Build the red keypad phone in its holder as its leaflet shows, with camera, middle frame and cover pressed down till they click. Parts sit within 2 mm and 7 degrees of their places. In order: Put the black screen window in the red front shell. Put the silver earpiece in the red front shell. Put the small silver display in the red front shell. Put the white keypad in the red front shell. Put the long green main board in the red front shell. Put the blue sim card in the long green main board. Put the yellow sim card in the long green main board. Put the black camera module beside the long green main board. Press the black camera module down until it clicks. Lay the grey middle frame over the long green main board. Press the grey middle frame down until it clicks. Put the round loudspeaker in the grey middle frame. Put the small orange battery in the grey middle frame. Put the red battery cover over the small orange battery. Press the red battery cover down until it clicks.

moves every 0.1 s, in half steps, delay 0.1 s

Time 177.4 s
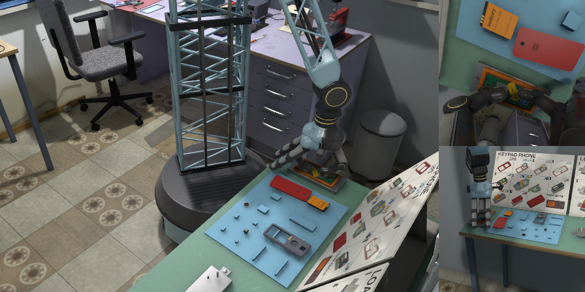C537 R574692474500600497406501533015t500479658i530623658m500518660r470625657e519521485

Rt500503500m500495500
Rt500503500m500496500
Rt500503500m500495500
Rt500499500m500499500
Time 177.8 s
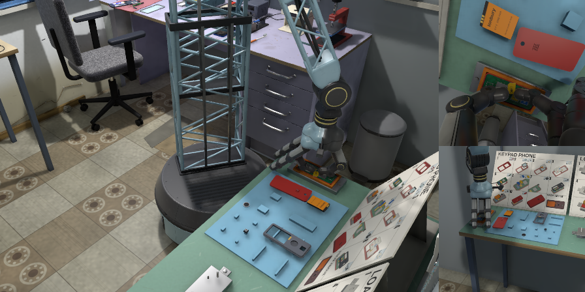C537 R574691474500600497406501533007t500483658i530623658m500514660r470625657e519521485

Rt500500499i500499501m500497498r500496503
Ri500497503r500494505
Rt500502499i500495504m500497498r500493506
Ri500495504m500497499r500492506
hold
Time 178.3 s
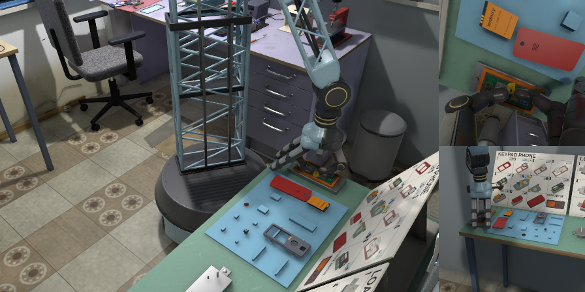C537 R574692474500600497406501533008t500482657i530620661m500513660r470620661e519521485

Ri500495503r500495504
Ri500495503r500496503
Ri500495503
Ri500496503r500498501
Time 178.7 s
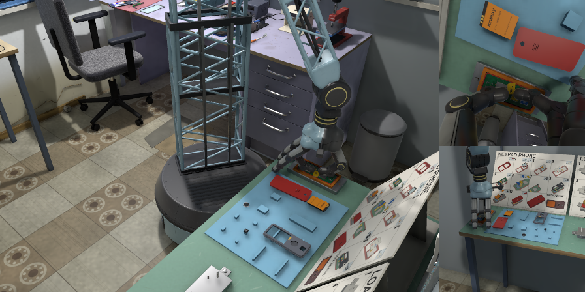C537 R574692474500600497406501533008t500482657i530614665m500513660r470613666e519521485

hold
hold
R499498502
R499496502
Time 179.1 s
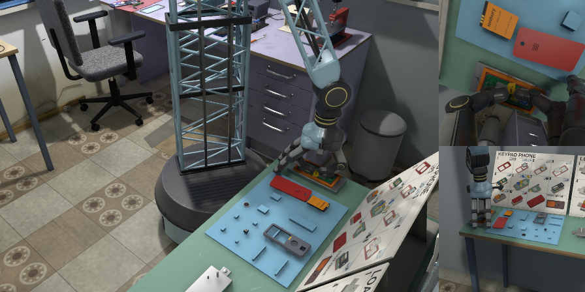C537 R574692474500600497406501533008t500482657i530611668m500513660r470611668e519521485

R500494500503502499500
R499494502503504497500
R499496504507512494500
R497498507513518490500
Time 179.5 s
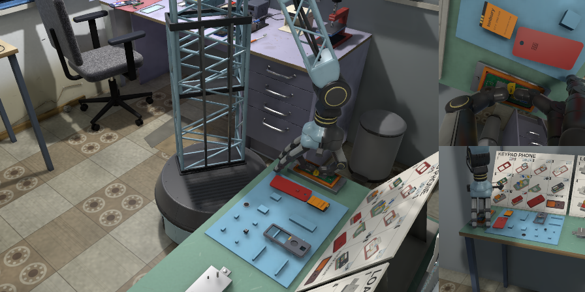C537 R574691474502600499406502535008t500482658i530610668m500513660r470611667e516521484

R496498509518524488500
R496496511518528486500
R498494512518528486500
R498496512518526488500
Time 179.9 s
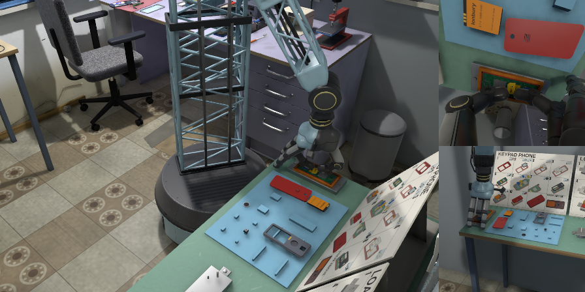C537 R574690476509599508414504550008t500482658i530610668m500513660r470611667e504525483

R498498506513520490500
R498500506509512493500
hold
hold
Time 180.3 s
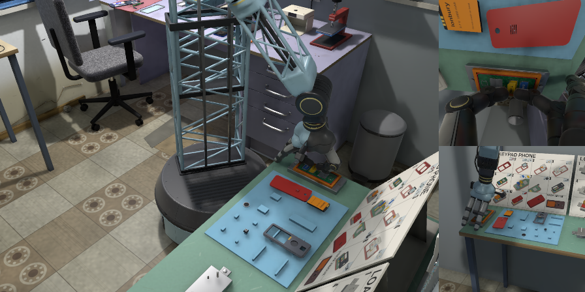C537 R574690478518597516422504563008t500482658i530610668m500513660r470611667e492531483

R500500500
hold
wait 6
R497504501
R497506503
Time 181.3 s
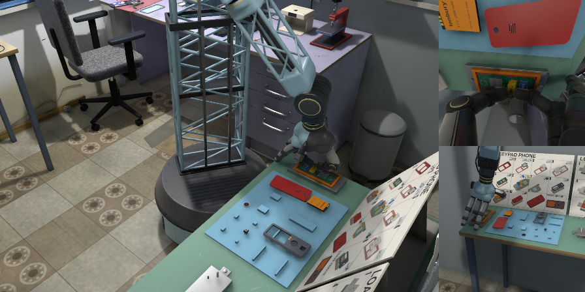C537 R574690478519597516422504563008t500482658i530610668m500513660r470611667e492531483

R497506501
R500504500
R500504500
hold
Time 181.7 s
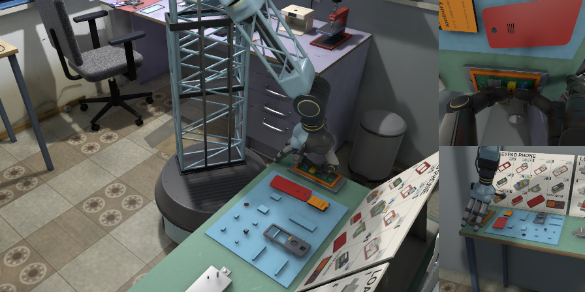C537 R573691479519597516422504563008t500482658i530610668m500513660r470611667e492532483

R500502500
hold
hold
hold
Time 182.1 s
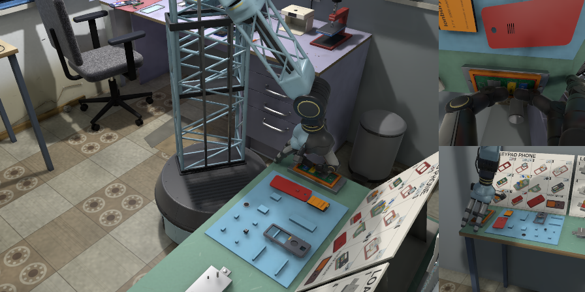C537 R573691479519597516422504563008t500482658i530610668m500513660r470611667e492532483

R498500499
R496500499
hold
R496500499
R498500499500502500500
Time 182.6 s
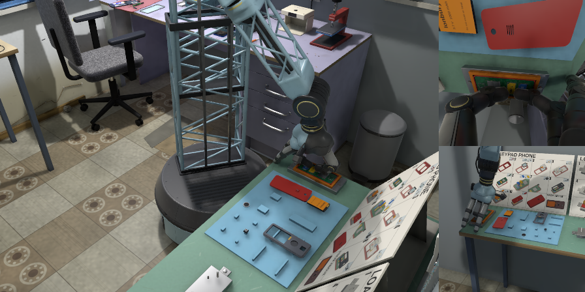C537 R573691479519597516422504563008t500482658i530610668m500513660r470611667e491532483

R499500497t500501500
R499498497m500499500
R497498497t500499500m500501500
R497500497
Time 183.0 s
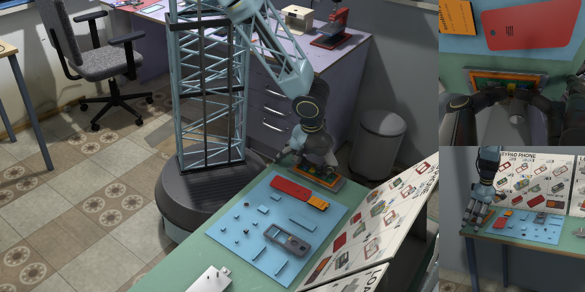C537 R573691478519597516423504564008t500482658i530610668m500513660r470611667e491532483

Rt500498500m500502500
R499500497t500498500i500506496m500504500r500506496
Rt500499500i500510493r500509493
R498500499i500511492r500511492
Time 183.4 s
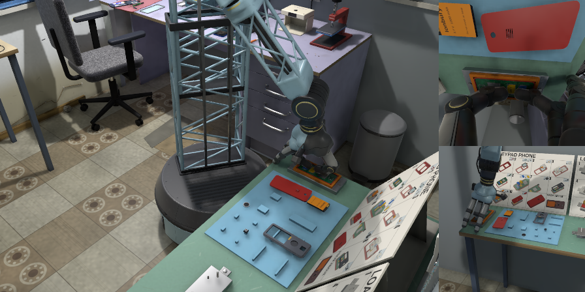C537 R572691478519597516423504564011t500481658i530611667m500515660r470612667e490532483

R498500499i500508493r500508493
Ri500505495r500505496
Ri500503497r500502498
Ri500503497
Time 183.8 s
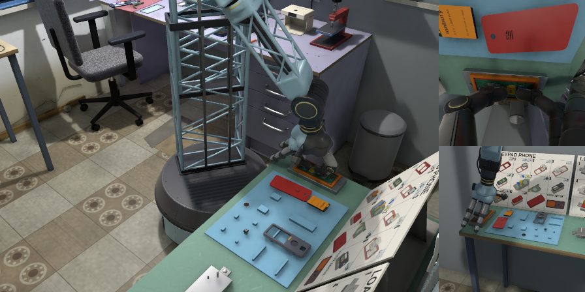C537 R572691477519597516423504564014t500480658i530620661m500517660r470621660e490533483

Ri500503497r500504496
Ri500503497
R500496500i500503497r500504496
R500494500i500503497r500503497
R500488500i500503497
R499486502
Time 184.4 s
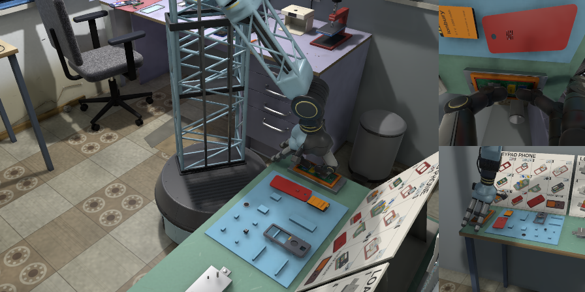C537 R572690477519597516423504564014t500480658i530617664m500517660r470621660e490531483

Ri500505496
Rr500503497
hold
Ri500505496
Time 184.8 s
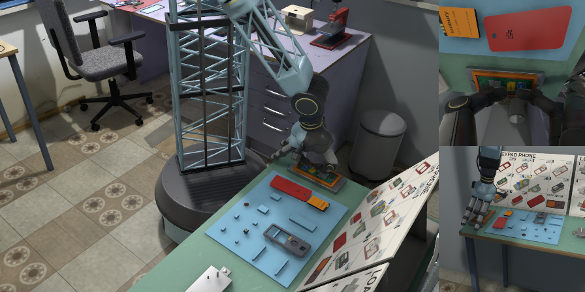C537 R572689477519597516423504564014t500480658i530619662m500517660r470620661e490531483

Ri500505496r500503497
hold
Rr500503497
Ri500502498r500503497
Rr500503497
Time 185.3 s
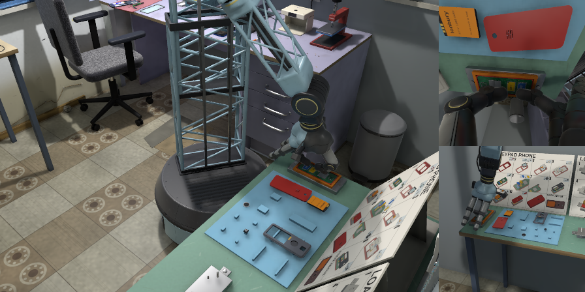C537 R572689477519597516423504564014t500480658i530623659m500517660r470617663e490531483

Rr500503497
R500496500i500503497
R499484497
R495470492
R478460474499500502500r500506495
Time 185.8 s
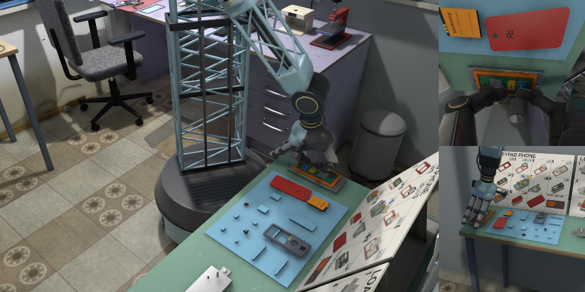C537 R571686477519597516423504564014t500480658i530623659m500517660r470616665e488528483

R457460456499500504500
R439476436496500505500
R429492423493500508500r500505496
R427500418492500510500r500505496
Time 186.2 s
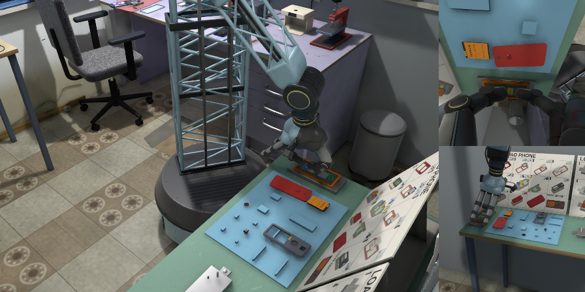C537 R560680464515598513423503563014t500480658i530622659m500517660r470619662e480525485

R425500417492500510500r500505496
R423500417492500510500r500504496
R423500417492500510500r500503497e486500503
R425502417492500510500
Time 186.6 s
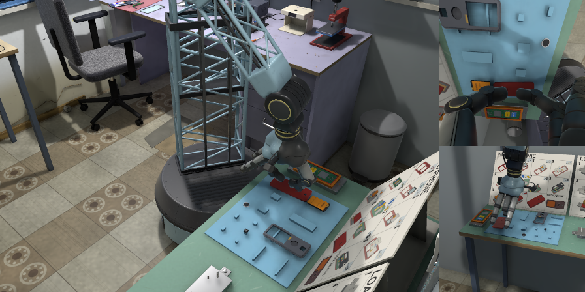C537 R544680447508599508422502563014t500480658i530622659m500517660r470623658e474526486

R427502418490500509500
R424500419489500511500
R426502420489500511500
R438514429493502508500
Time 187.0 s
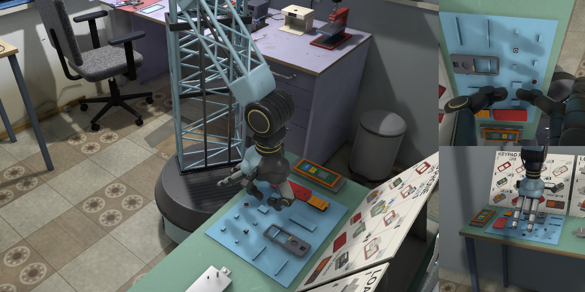C537 R528680429502600502422500563014t500480658i530622659m500517660r470624657e471528486

R447526443495502507500
R465532463496500505500
R482532480
R494522493
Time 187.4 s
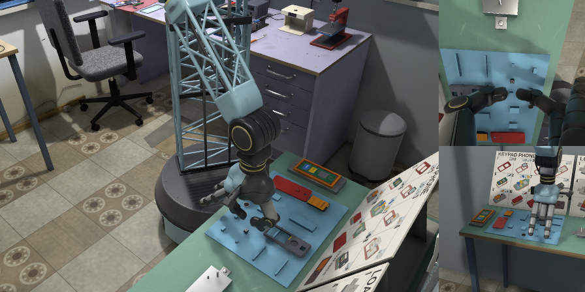C537 R520686420499600500422499563014t500480658i530622659m500517660r470625657e471536486

hold
R500500500
hold
hold
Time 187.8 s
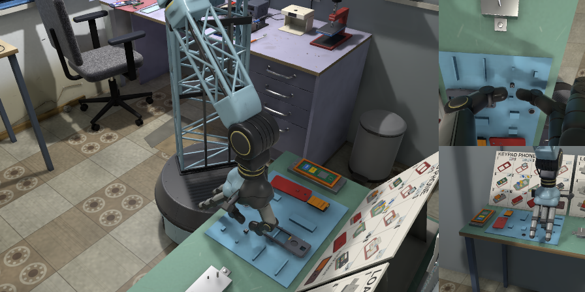C537 R520687420499600499422499563014t500480658i530622659m500517660r470625657e471536486

hold
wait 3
R499510502
R497520503
R497524503
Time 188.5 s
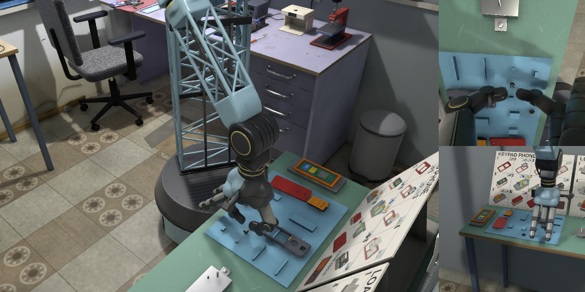C537 R520688420499600499422499563014t500480658i530622659m500517660r470625657e471537486

R498520499
R500516500
R500512500
R500506500
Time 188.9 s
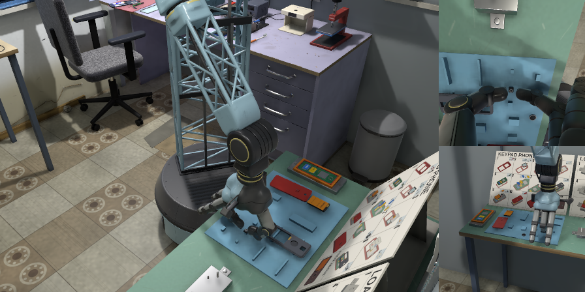C537 R519693420499600499422499563014t500480658i530622659m500517660r470625657e472541485

hold
Rt500502500i500502498m500498500
Rt500505500m500495500
hold
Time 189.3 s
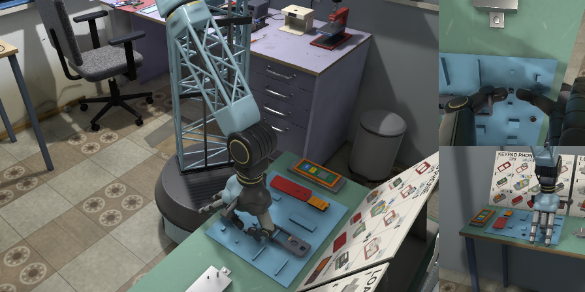C537 R519693420499600499422499563011t500482658i530622660m500516660r470625657e472541485

Rt500504500m500495500
Rt500504500m500495500
Rt500504500m500495500
Rt500499499m500499499
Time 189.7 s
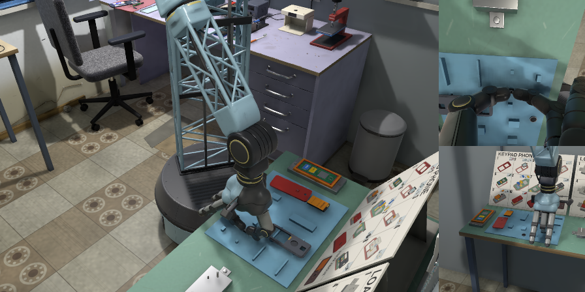C537 R519693420499600499422499563003t500485658i530621660m500512661r470625657e472541485

Rt500500499i500501499m500498498r500497503
Ri500500499r500494505
Rt500502499i500499500m500497499
Rr500497503
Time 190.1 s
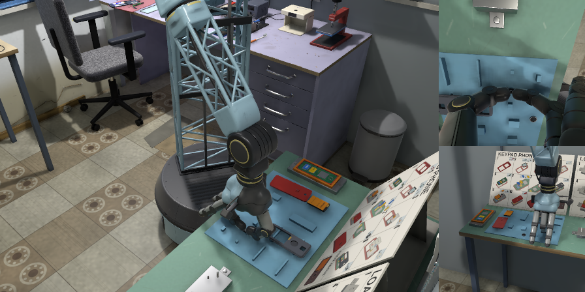C537 R519693420499600499422499563003t500485658i530619662m500511660r470621660e472541485

Ri500502498r500497503
Rm500498499r500497502
Rr500499501
R502488501
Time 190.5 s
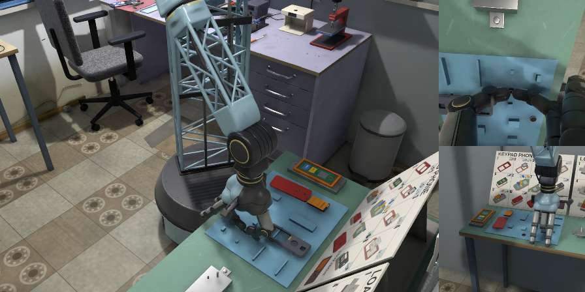C537 R519693420499600499422499563003t500485658i530615665m500511660r470617664e472541485

R505472504r500499500
R515452512r500501499
R530446522
R555458541r500499501
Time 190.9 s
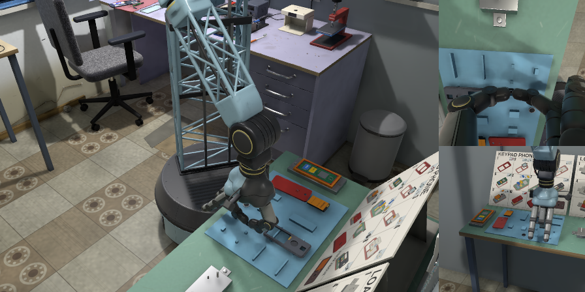C537 R521686422499600499423500563003t500485658i530615665m500511660r470617663e471536486

R576478557e543454495
R590494567e561464492
R592498566e568470492
R589500569
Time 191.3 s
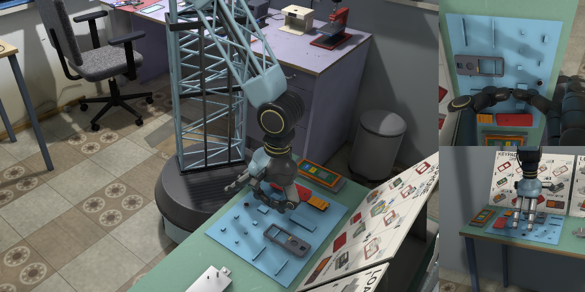C537 R537682434499600499423500563003t500485658i530615665m500511660r470616665e480526485

R590498567
R589500569
R590498567
R588498566
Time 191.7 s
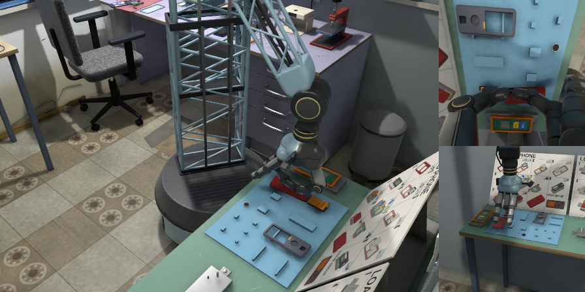C537 R556682448499600499423500563003t500485658i530615665m500511660r470615665e494521484

R588500566
R587502564
R582506560
R563518548
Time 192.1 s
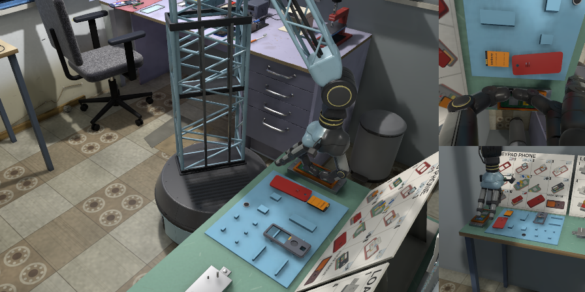C537 R577683463499600499423500563003t500485658i530615665m500511660r470615665e514519484

R544530536
R526534521
R515532512
R507518505
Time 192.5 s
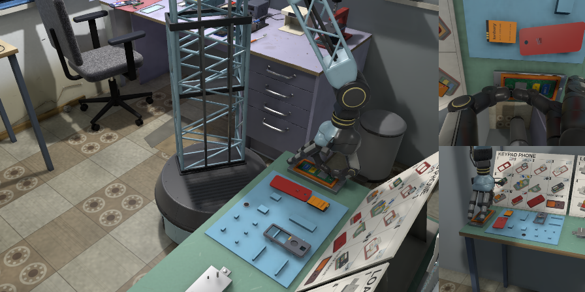C537 R583688468498600499422499563003t500485658i530615665m500511660r470615665e521523485

R502506501
R500500500
hold
hold
hold
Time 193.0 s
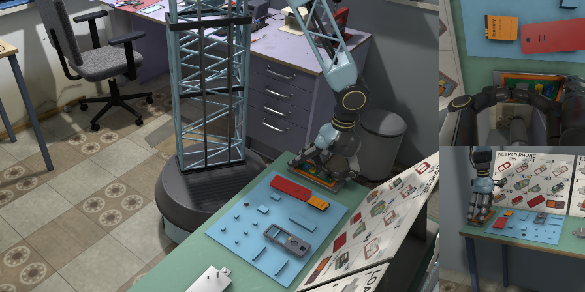C537 R584690469499600499422500563003t500485658i530615665m500511660r470615665e522525485

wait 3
R501502498
R501504496500502500500
R501504496
R501502498
hold
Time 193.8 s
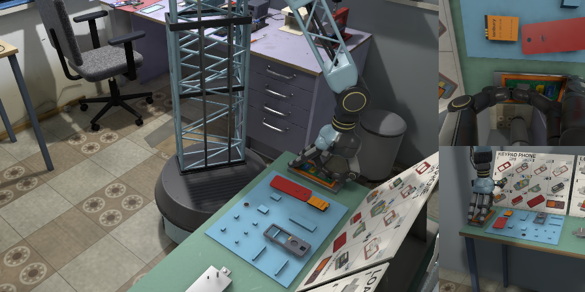C537 R584691468499600499423500564003t500485658i530615665m500511660r470615665e522526485

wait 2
Rt500501500i500502498m500499500
Rt500499500i500501500m500499500
Rm500501500
hold
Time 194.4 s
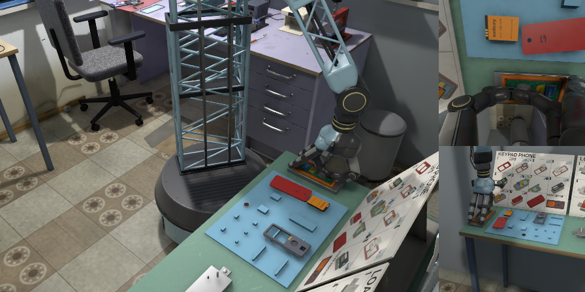C537 R584691468499600499423500564003t500485658i530614666m500511660r470615665e522526485

Rt500498500i500503498m500504500r500502498
Rt500495500i500506495m500507500r500505496
Rt500496500i500507494r500507494
Ri500506494r500507494
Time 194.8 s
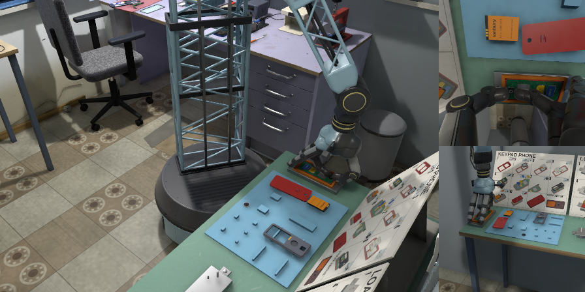C537 R584691468499600499423500564012t500481658i530619662m500516660r470619662e522526485

Ri500505496
hold
Rr500502499
hold
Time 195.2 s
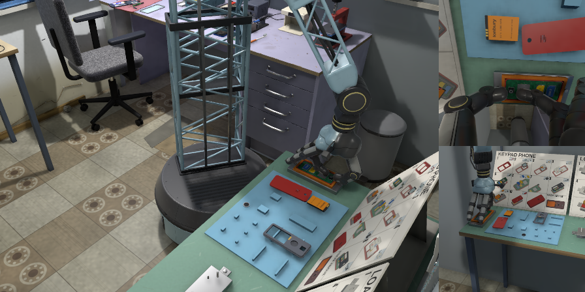C537 R584691468499600499423500564015t500480658i530625657m500518660r470624658e522526485

hold
hold
R500498500i500500499r500502498
R500496500
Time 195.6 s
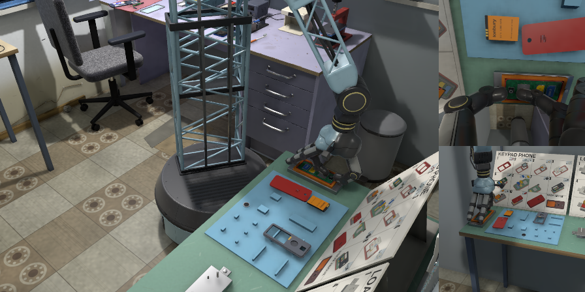C537 R584691468499600499423500564015t500480658i530624658m500518660r470623659e522526485

R498492499i500501499
R498490499i500505496
Ri500505496
R499498502i500503497
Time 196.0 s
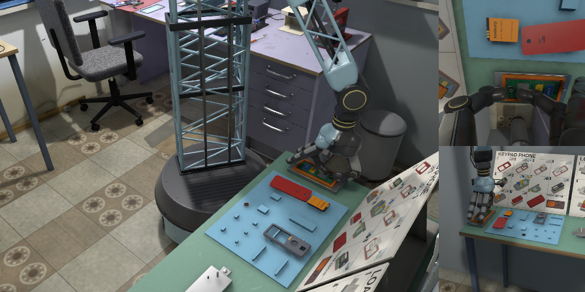C537 R584689468499600499423500564015t500480658i530624658m500518660r470623659e522524485

hold
hold
Ri500503497
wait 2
R493500506
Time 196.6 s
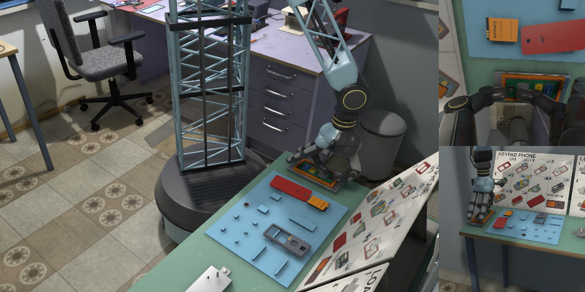C537 R584689468499600499423500564015t500480658i530622659m500518660r470623659e522524485

R487498512501500498500e497490501
R484498513e491486501
R487498512501500498500e494494500
R491500507e492498499
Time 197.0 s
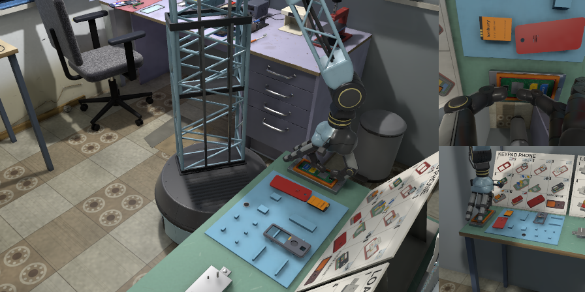C537 R581689471500600499423500564015t500480658i530623659m500518660r470623659e521522485

Re498502499
hold
R500500500
hold
R500502500
R500504500
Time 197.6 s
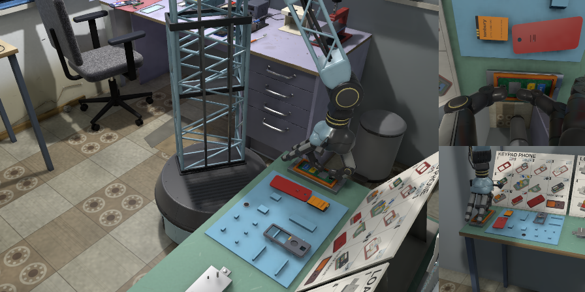C537 R581689471500600500423500564015t500480658i530623659m500518660r470623659e520522485

R500506500
R500506500
R500506500
R499508502
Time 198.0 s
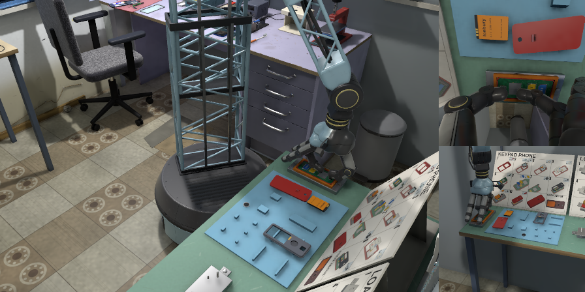C537 R581690471500600499423500564015t500480658i530623659m500518660r470623659e520523485

R499508502
R497510501t500499501
R497512501
R497514503t500498502
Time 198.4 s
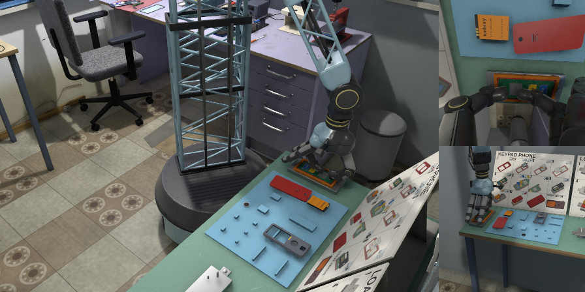C537 R581691471500600499423501564014t500481656i530623659m500518660r470623659e521523485

R497514503t500498503
R497516503t500497504
R497500501
R497498501502500501500t500496505
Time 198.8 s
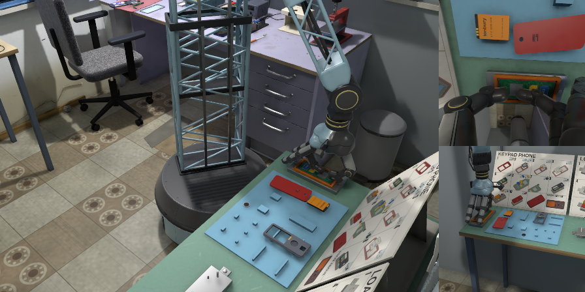C537 R581691471501600499423501564013t500481655i530623659m500518660r470623659e521523485

Rt500497504
Rt500497503i500503497
hold
hold
R499502502
